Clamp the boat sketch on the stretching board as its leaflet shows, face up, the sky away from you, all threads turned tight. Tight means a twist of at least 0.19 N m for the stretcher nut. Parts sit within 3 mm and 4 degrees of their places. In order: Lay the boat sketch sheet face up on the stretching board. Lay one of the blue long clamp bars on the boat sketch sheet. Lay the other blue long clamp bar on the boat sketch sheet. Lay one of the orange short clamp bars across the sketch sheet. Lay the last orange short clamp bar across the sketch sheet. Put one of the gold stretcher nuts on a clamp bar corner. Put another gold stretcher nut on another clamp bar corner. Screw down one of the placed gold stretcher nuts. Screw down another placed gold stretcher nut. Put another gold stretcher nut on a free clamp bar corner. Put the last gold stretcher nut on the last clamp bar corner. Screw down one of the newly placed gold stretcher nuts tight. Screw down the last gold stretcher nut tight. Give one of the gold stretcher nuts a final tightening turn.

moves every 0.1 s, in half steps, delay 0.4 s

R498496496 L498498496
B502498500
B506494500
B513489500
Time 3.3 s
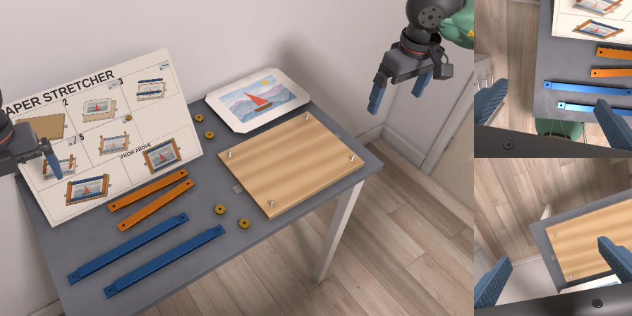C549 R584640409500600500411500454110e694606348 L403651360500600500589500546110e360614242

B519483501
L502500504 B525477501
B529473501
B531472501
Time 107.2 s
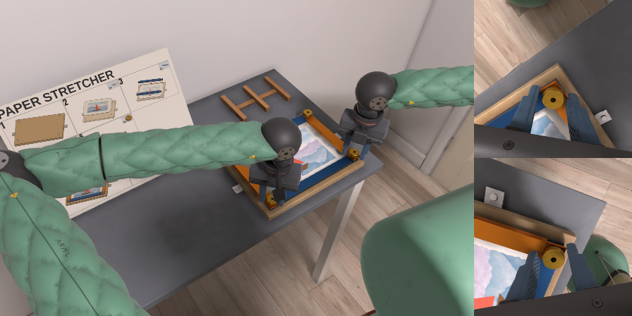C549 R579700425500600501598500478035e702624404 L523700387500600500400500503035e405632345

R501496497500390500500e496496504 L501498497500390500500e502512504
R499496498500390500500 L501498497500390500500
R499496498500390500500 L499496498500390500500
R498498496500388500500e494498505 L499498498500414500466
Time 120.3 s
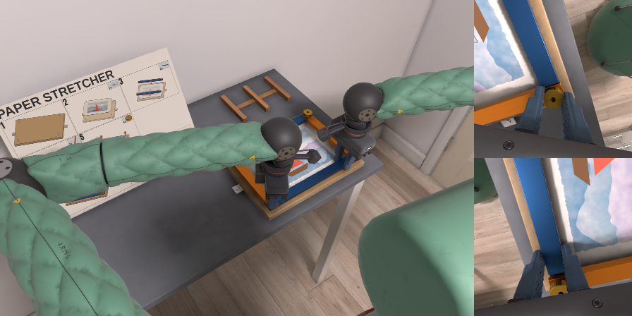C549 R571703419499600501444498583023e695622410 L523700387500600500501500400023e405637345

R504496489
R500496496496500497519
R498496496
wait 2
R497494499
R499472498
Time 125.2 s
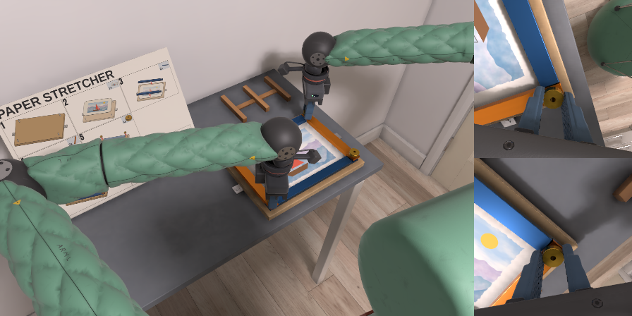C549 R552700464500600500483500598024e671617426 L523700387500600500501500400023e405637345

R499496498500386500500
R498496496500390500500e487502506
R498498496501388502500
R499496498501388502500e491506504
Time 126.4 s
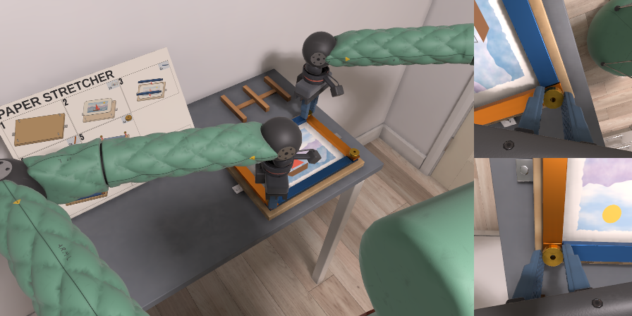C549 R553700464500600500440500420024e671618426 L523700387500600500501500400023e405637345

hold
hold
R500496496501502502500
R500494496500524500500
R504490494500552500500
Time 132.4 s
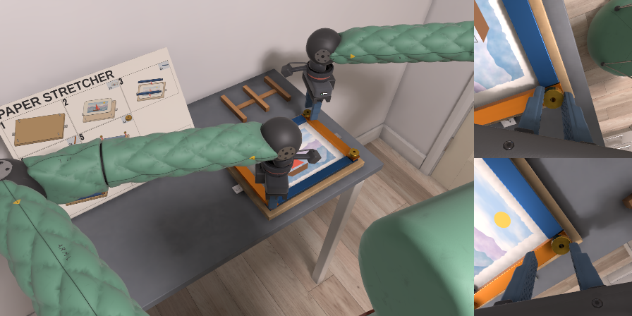C549 R553696462500600500503500600042e672616425 L523700387500600500501500400023e405637345

R498506496500610500500e486502507
R501506497500610500500
R499504498500610500500
R499504498500612500500e487502506
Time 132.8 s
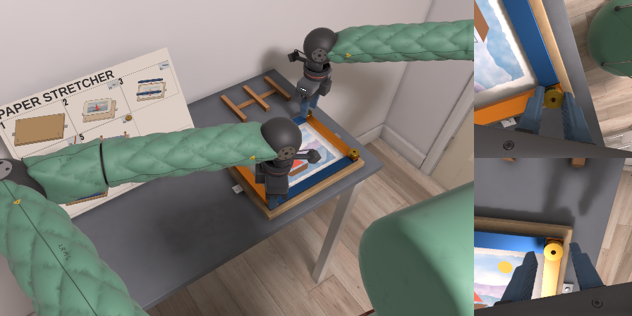C549 R553697464500600500575500566042e671616426 L523700387500600500501500400023e405637345

R499502498500610500500
R501498497500608500500
R501498497500612500500e487502506
R499498498500590500500
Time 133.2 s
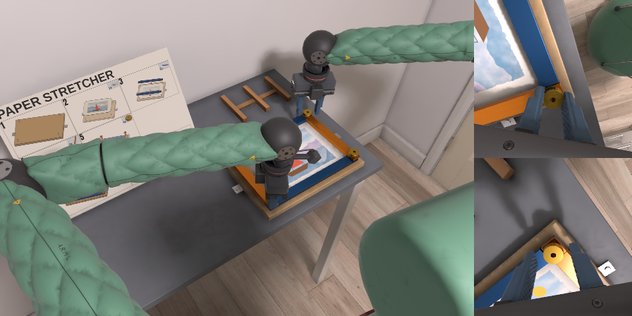C549 R552699464500600500599500490042e670616426 L523700387500600500501500400023e405637345

R498496496500546500500
hold
hold
R499496498
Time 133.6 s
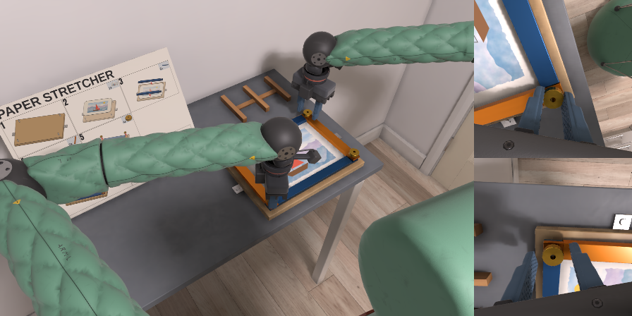C549 R553700464500600500563500422042e670615426 L523700387500600500501500400023e405637345

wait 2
R499498498499500498460
R499498498499500498460
R499496498500500500460
R499496498500500500462
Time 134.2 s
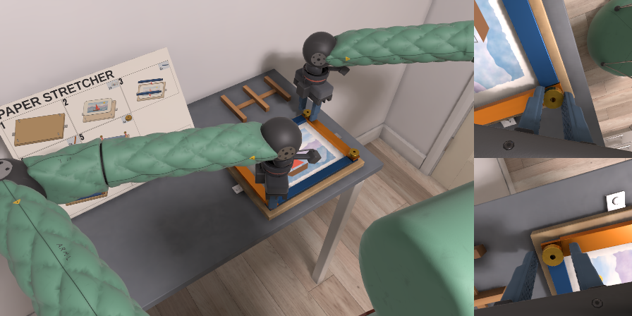C549 R553700464499600500553500415042e670615426 L523700387500600500501500400023e405637345

hold
hold
hold
hold
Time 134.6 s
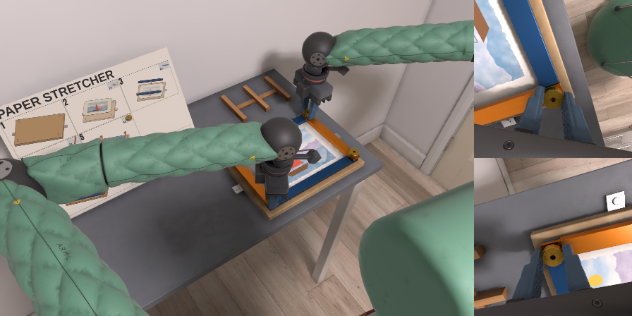C549 R553700464500600499553499415025e670615426 L523700387500600500501500400023e405637345

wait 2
R499496498502454499500
R499496498502410499500e489506505
R499496498501392502500
R499496498501392502500e491504504
R500496500500388500500
R499496498500386500500
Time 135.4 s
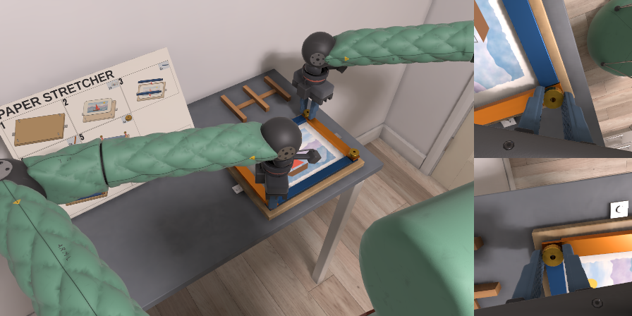C549 R553700464501600500577499436025e670616426 L523700387500600500501500400023e405637345

R499496498501388502500e489508505
R498496496501392502500
R498496496500392500500
R499496498500390500500e487504506
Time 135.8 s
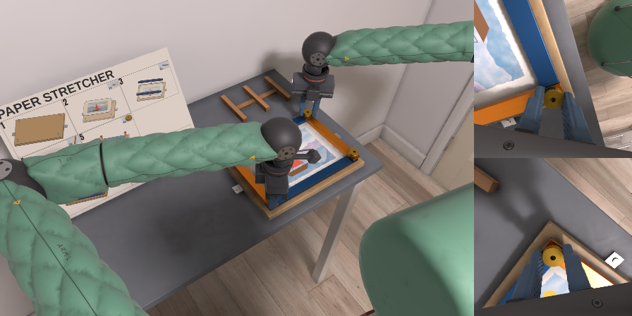C549 R553700464501600500600499501025e670616426 L523700387500600500501500400023e405637345

R499496498500390500500
R501496497500388500500
R501496497500390500500e496508504
R499498498500390500500
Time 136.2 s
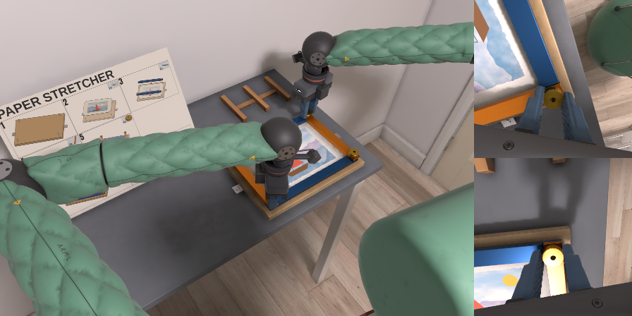C549 R553700464500600500569500572026e670617426 L523700387500600500501500400023e405637345

R499498498500390500500e487500506
R499498498500390500500
R499496498501390502500
R499496498501388502500e491506504
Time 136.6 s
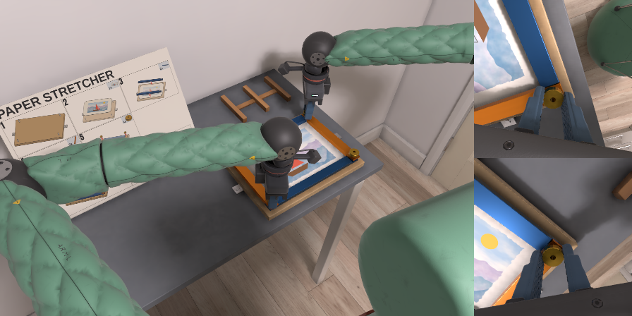C549 R552700464500600500484500599025e670618426 L523700387500600500501500400023e405637345

R500496500500390500500
R499496498500392500500
R499496498501390502500e489504505
R499496498501390502500
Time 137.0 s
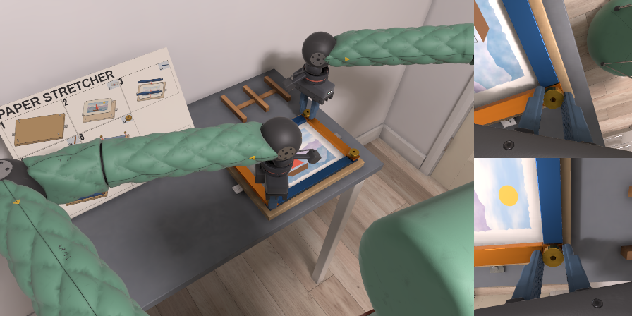C549 R553700464500600500423500564025e671618426 L523700387500600500501500400023e405637345

R498496496502390499500
R498496496502390499500e487504506
R498496496500394500500
R499496498500426500500
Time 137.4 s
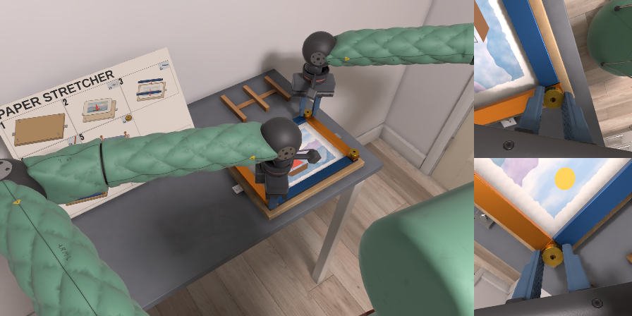C549 R553700464500600500402500480024e671618426 L523700387500600500501500400023e405637345

R499496498500468500500
hold
hold
R501498497500500500518 L499498498500546500500
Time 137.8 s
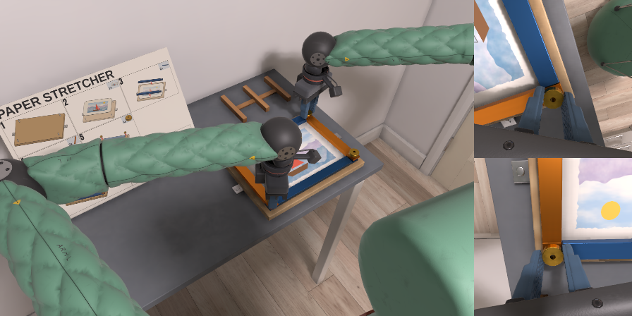C549 R553700464500600500438500421025e671619426 L523700387500600500501500400023e405637345

L499498498500592500500
L499498498500608500500e498490501
R498496496500502500500 L499498498500610500500
R500492496500524500500 L499498498500608500500
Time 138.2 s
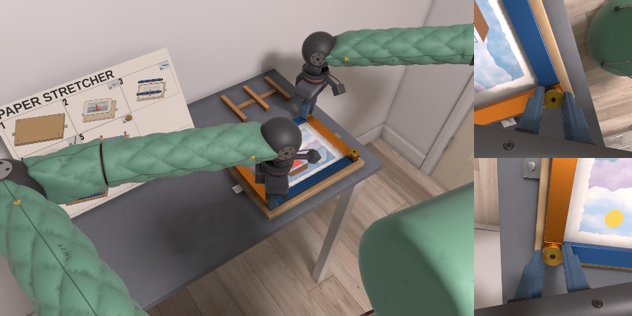C549 R552700464500600500441500419024e671619426 L523700387500600500488500401023e405637345

R501490493500552500500 L499498498500610500500e498492501
R513490478500552500500 L499498498500608500500
R528492457500532500500 L499498498500608500500
R540494437500516500500e538500479 L499498498500610500500
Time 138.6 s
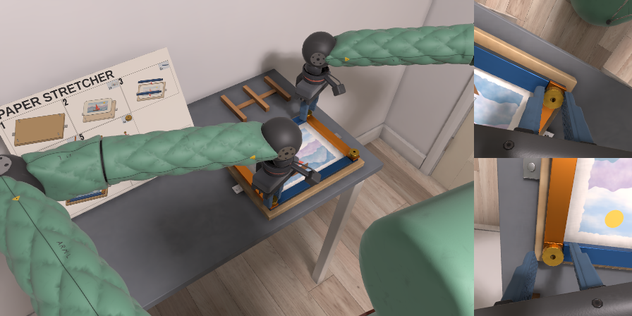C549 R553700464500600500436500424042e671619426 L523700387500600500420500441023e405634345

R550496421 L499498498500610500500
R557500413 L499498498500610500500e501492502
R558504411 L499498498500610500500
R552506420 L499498498500612500500
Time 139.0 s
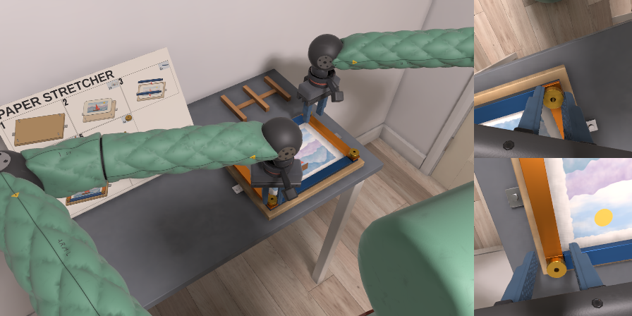C549 R558699456500600500417500444042e678619422 L523700387500600500402500518023e405632346

R538510441 L499498498500612500500e501494502
R523510462 L499498498500610500500
R512508479 L497498499500608500500
R505506488 L497498499500612500500
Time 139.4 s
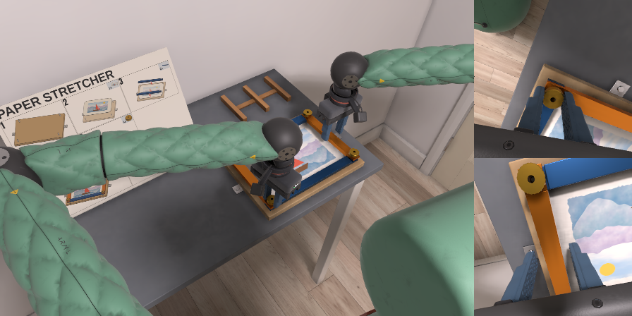C549 R570700438500600500417500444042e692621413 L523700387500600500445500584023e405630346

L497496499500610500500e504492503
L499496498500610500500
L499496498500610500500
L499496498500608500500
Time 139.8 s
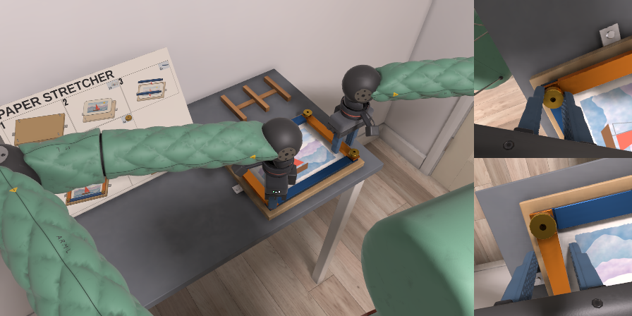C549 R573702433500600500417500444042e695623410 L523700387500600500524500597023e405628346

L499496498500610500500e501494502
L499496498500608500500
L499496498500610500500
L499496498500612500500
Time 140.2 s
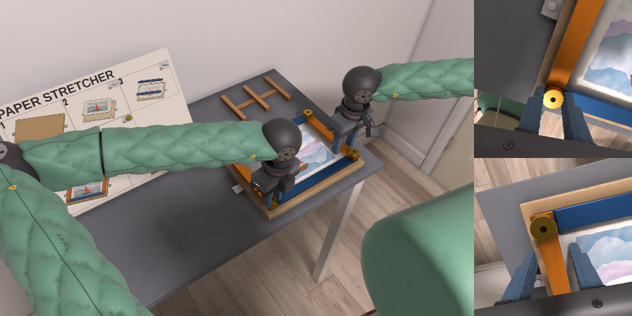C549 R573703433500600500417500444042e695623410 L523700387500600500582500557023e406627346

L499496498500610500500e507494505
L499496498500608500519
L499496498500578500500
L499496498500532500500
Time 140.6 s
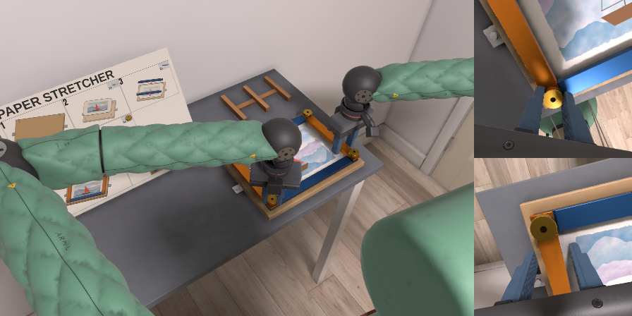C549 R573702433500600500417500444042e695623410 L523700387500600500595500470023e406625346

L499496498500508500500
hold
hold
hold
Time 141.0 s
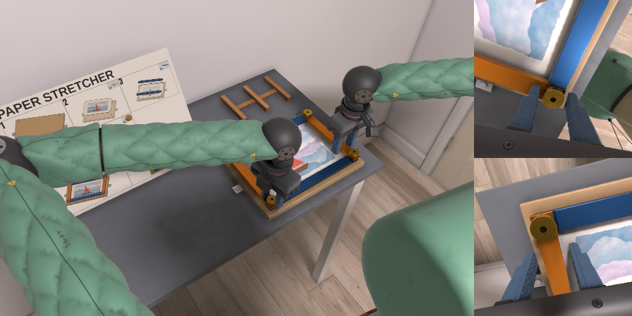C549 R573702433500600500417500444042e695622410 L523700387500600500566500425042e406624346

L502496499500504500500
L505492502500510500500
L526490516500514500500
L550492533501516502500
L573498548501512502500
L589502556502506499500e583510568
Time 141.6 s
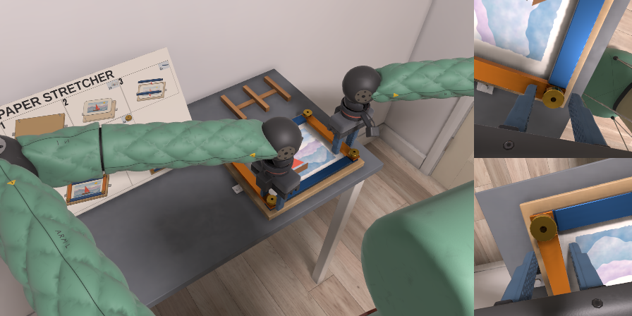C549 R573702433500600500417500444042e695622410 L523700387500600500564500424042e406624346

L582506553e582512562
L566508543
L542510526
L521518512
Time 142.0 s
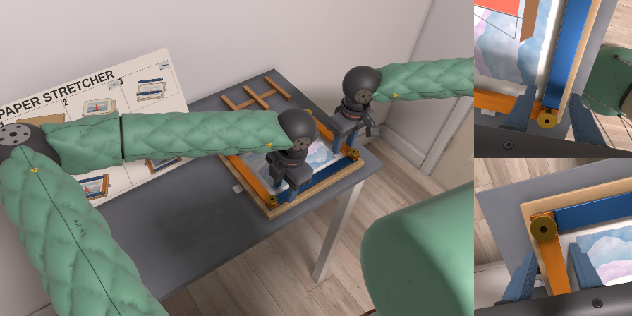C549 R574702433500600500417500444042e695623410 L535699395499600500556500417042e420624358

L509510504
hold
hold
hold
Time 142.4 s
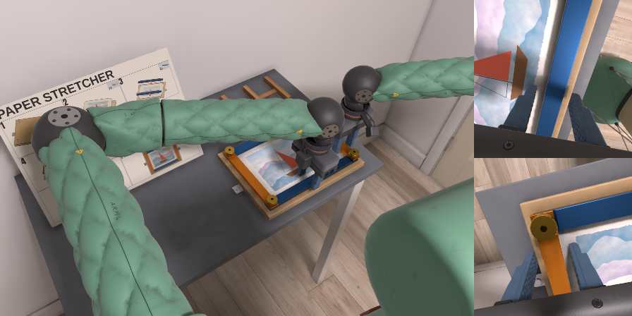C549 R573703433500600500417500444042e695622410 L548701403500600500556500417042e430625365

hold
hold
R501498497502502499460 L498498496500500500460
R501498497502502499460 L498498496500500500460
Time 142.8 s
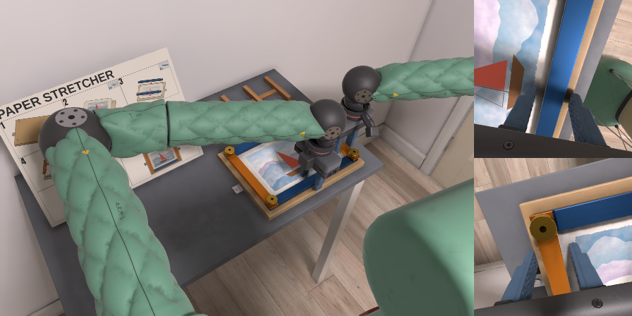C549 R573702433500600500417500444042e695622410 L549703404500600500556500417042e431627366

R500498496500500500462 L499496498500500500460
L499496498500500500468
hold
R499496498
hold
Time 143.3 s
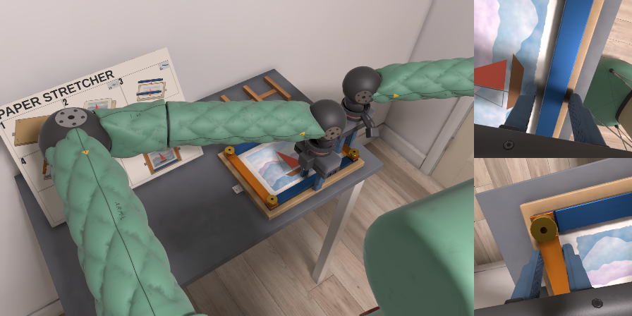C549 R574703433500600500417500445023e695622410 L549703404500600500556500417024e431627366

hold
R499492498 L499496498
R499488498 L501498497
R499486498 L502498495
R499484498 L504496491
R499482498 L505496488
L504496487
hold
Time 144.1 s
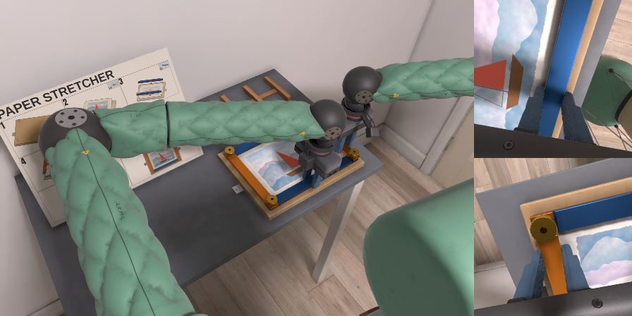C549 R574702433500600500417500445023e695622410 L549703404500600500556500417023e431627366

hold
hold
R499486498 L504496489
R499492498
